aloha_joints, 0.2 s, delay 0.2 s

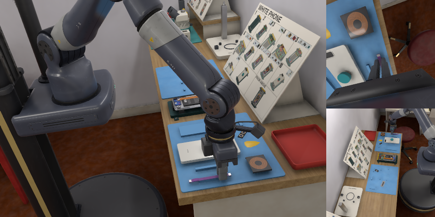R joints 42 62 71 1 47 -43, 456 -360 24, 1 0 -100, 1 -100 0, 8. Torso joints 505. Base. Camera 316 -914 593, 2 85 -53, 99 -10 -12
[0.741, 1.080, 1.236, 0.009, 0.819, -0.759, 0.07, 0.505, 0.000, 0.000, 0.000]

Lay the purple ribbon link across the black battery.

[0.734, 1.032, 1.255, 0.009, 0.848, -0.751, 0.05, 0.505, 0.000, 0.000, 0.000]
